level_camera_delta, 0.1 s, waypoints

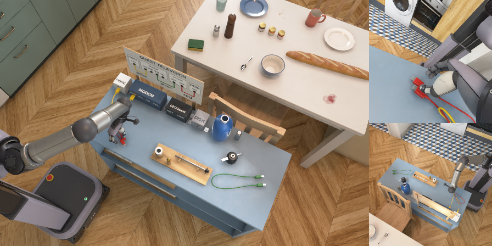R -302 1315 524, 15 97 -18, -76 0 -65, 26, tips 13 20 104, 20 59 105, 5 59 105, -8 34 55. Base. Camera 1352, 1 91 42, 100 -1 0

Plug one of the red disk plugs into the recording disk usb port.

R510514484509501507501t500500500i500500500m500500500 B500500501
